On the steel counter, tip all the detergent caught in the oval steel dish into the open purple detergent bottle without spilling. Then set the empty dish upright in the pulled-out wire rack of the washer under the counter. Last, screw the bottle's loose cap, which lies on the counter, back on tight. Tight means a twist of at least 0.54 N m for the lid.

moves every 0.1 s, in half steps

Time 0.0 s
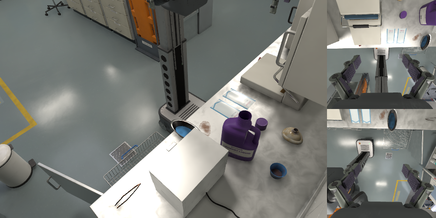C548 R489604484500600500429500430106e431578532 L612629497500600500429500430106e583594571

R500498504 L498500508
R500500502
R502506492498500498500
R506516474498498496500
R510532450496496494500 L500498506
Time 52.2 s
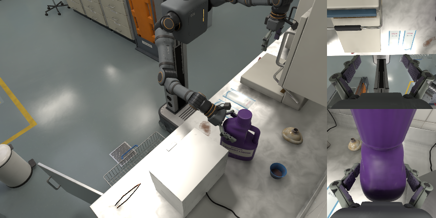C548 R561719403576553462455501411105e482711495 L612675497500600501429500430106e583640571

R502506502
hold
hold
hold
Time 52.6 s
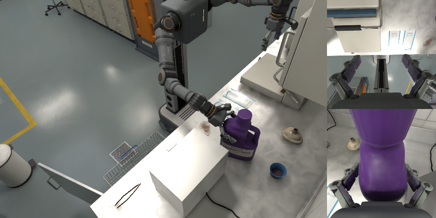C548 R561719403576553462455501411105e483711495 L612675497500600501429500430106e583640571

R500496504498500500474
hold
hold
R498498504500500500500
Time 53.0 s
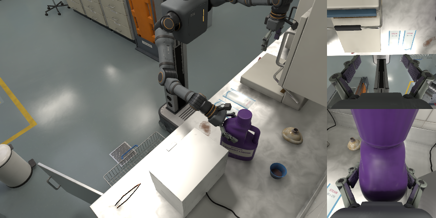C548 R561719403576553462455500411090e483711495 L612675497500600501429500430106e583640571

hold
hold
hold
hold
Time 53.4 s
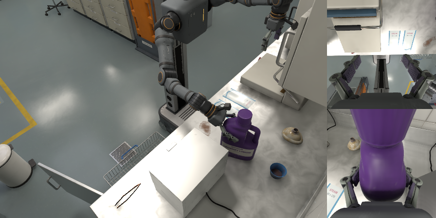C548 R561719403576553462455500411087e483711495 L612675498500600501429500430106e583640571

hold
hold
hold
hold
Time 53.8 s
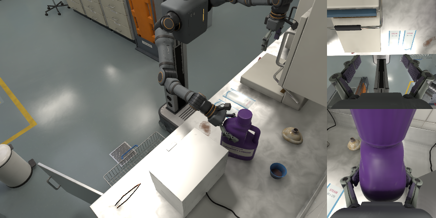C548 R561719403576553462455500411087e483711495 L612675498500600501429500430106e583640571

R500496504
R500490504
R500480504 L498498506498494500500
R502468508500498500500 L498498506498488502500
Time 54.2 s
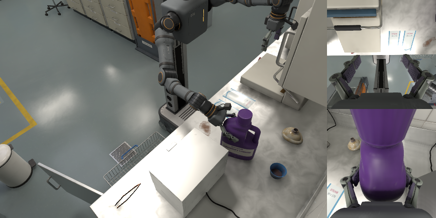C548 R561718403575553462455501411087e483711495 L612675497500600500430500429106e583640571

R508456516496496502500 L498494504496474504500
R514450528494496504500 L500494502494462506500
R522448540492494504500 L500492498490450506500
R530450552492492504500 L500492494490440508500e518540490
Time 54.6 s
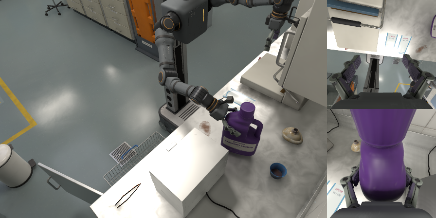C548 R563712406575554462457497410087e483710495 L613675496497600497445496416106e585642570

R539454566490490506500 L500488494488432510500e522544488
R547460582488490506500 L500488492488424514500e522546490
R557470594488490508500 L502488494490420516500e514524500
R563476603490490506500 L502486494490416518495
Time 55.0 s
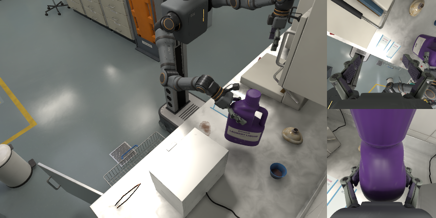C548 R571706418575555462461490408087e485714497 L613673493493599489483488402106e588647569

R565480607490490506500 L502484494492416518500
R565484609490490506500 L500484494492418520489
R567486607490490506500 L500484494492420522500
R567488607490488508500 L502484496492420522495
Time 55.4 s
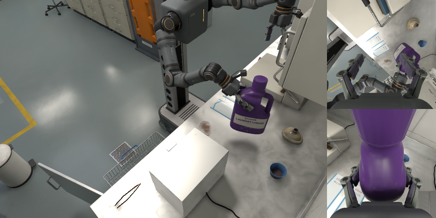C548 R581704434574556463466483407087e492720502 L613670491489598481528485405094e589648570

R569488607488488508500 L502486498494420524500
R569486609486486510500 L504486498496420526500
R567484609482484512500 L502484498496420528500
R567482609480482514500 L502482498498420530500
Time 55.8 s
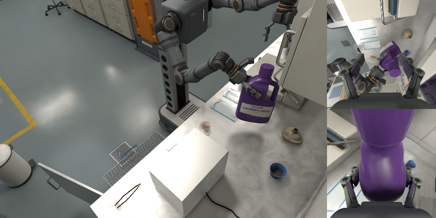C548 R592703451574557464474474407087e505725511 L614668490485595474567490427091e592653569

R563480603480480514500 L502482500498420532500
R561482598480480514500 L504482500498420532500
R553484586482482514500 L504482500500420534500
R545486574484484512500 L504484500500422534500
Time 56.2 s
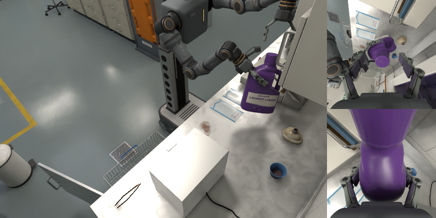C548 R601701465572560465486462408087e520726524 L615665489482592467592504462091e594655570

R532488558488488508500 L502484502500430532500
R522492542492492506500 L502486502500440528500
R512494526 L500490502500454522500
L498492502500468516500
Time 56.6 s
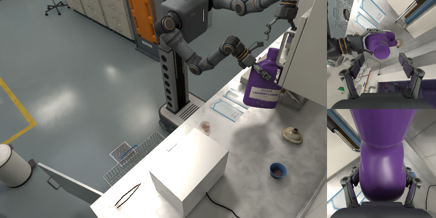C548 R605700471572561465492458410087e527725532 L616663488480590461598519492091e595658570

L498494504500480510500
hold
hold
L498498504
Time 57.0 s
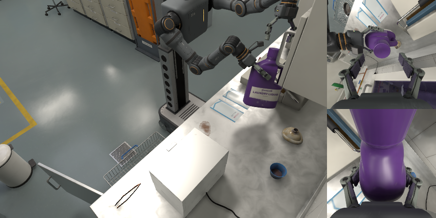C548 R605700471572561466492458410087e528725533 L616663488479589460598522499091e596659570

hold
L498498504500500500500
hold
hold
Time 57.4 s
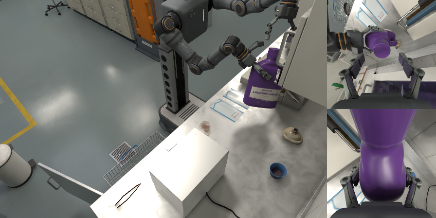C548 R605700471572561466492458410087e528725533 L616663488479589460598522499091e596659570

hold
hold
hold
hold
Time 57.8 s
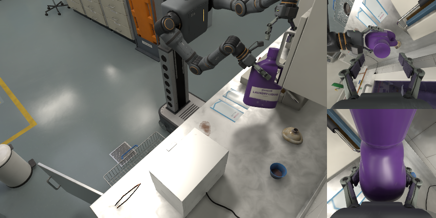C548 R605700471572561466492458410087e528725533 L616663488479589460598522499091e596659570

hold
hold
hold
hold
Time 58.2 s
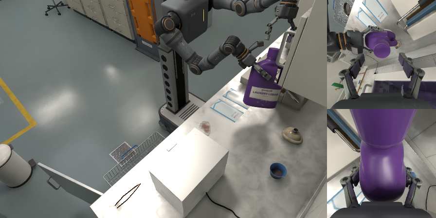C548 R605700471572561466492458410087e528725533 L616663488479589460598522499091e596659570

L496500504500500500497
L496504502
L494510498
L492522492502500500494
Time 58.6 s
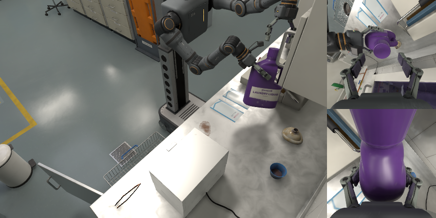C548 R605700471572561465492458410087e528725533 L616664488479589460598522499086e596659570

L490532486502500500487
L488542482
L488546480500500502497
L488544482
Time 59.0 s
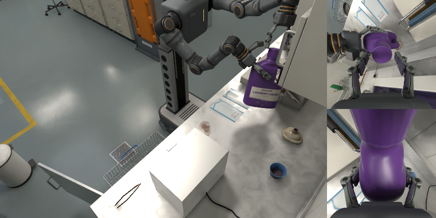C548 R605700471572561465492458410087e528725533 L614670484479590461597523499071e594662569

L490538486
L490528490
L492518496
L494510500
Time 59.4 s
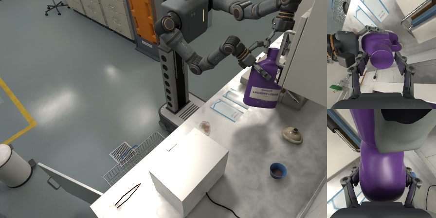C548 R605700471572561466492458410087e528725533 L613675482478589461597523499071e593665568

hold
hold
hold
L498498504500500500460
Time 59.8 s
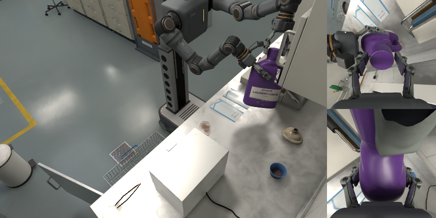C548 R605700471572561466492458409087e528725533 L613675482478589461597523499071e593665568

L498498504500500500460
L498498504500500498460
L498498506500500498460
L498498506500500500460
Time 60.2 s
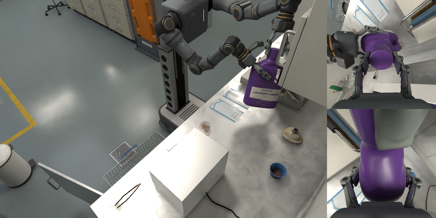C548 R605700471572561465492458410087e528725533 L613675482479590461597523499057e593665568

L496498506500502500490
L498498506500502500490
L498498504500500500490
L496498504500500500500
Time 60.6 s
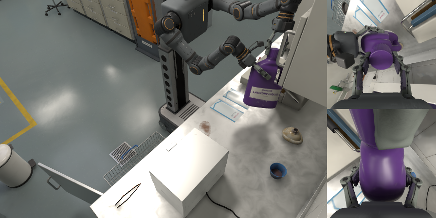C548 R605700471572561465492458409087e528725533 L613675482479590461597523499057e593665568

hold
hold
hold
L498500506
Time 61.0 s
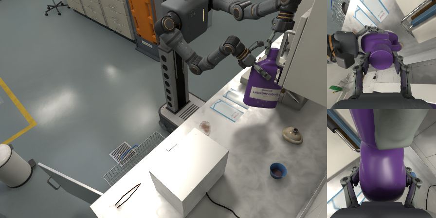C548 R605700471572561466492458409087e528725533 L613675482479590461597522499057e593664568

hold
hold
hold
hold
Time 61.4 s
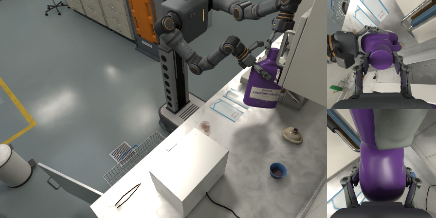C548 R605700471572561465492458410087e528725533 L613675482479589461597523499057e593665568

L496498506
L494498508
L494498510
hold
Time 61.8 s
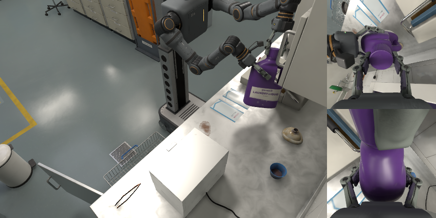C548 R605700471572560465492458410087e528725533 L613675482479589460597522499057e593666568

hold
R500498502500500500500
hold
hold
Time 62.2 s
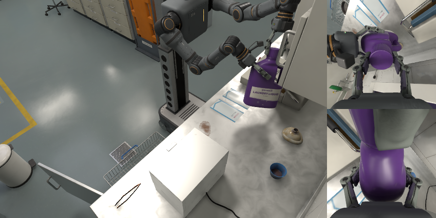C548 R605700472572560465492458410087e528725533 L613675482479589460598522499057e593666568

L496498508500506500500
L496500506494530490500
L496502506488558476500
L494506504480592462500
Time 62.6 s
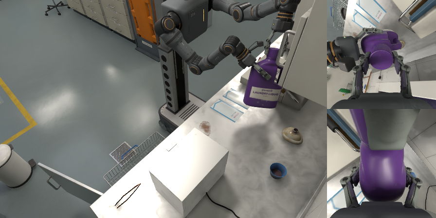C548 R605700471572561465492458410087e528725533 L613675482479589460597515482057e593667568

L494508504474616450500
L494508502472630444500
L494508502470638442500
L494506502468640440500
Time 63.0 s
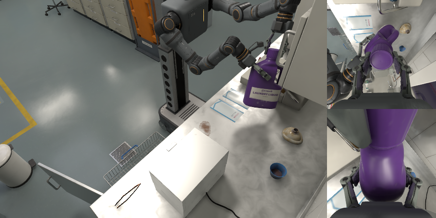C548 R605701471571561465492458410087e528725533 L613676482479590461564482425057e593666568

L494504504468642440500
L496504504466642440500
L496502504468642440500
L496502504468642442500
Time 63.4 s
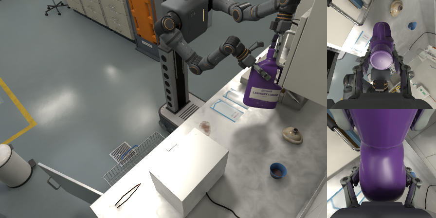C548 R605701471571561465492457410087e528725533 L613676482480590461488458410057e593667567

L496502502468642442500
L494502502466642442500
L494502502466642442500
L494502504466642442500
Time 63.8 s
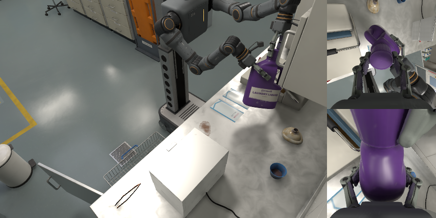C548 R605701471571561465492458410087e528725533 L613677482480590461420462453057e593666567

L494502504466642442500
L492502504466642442500
L492504502468642442500
L492502502470632446500
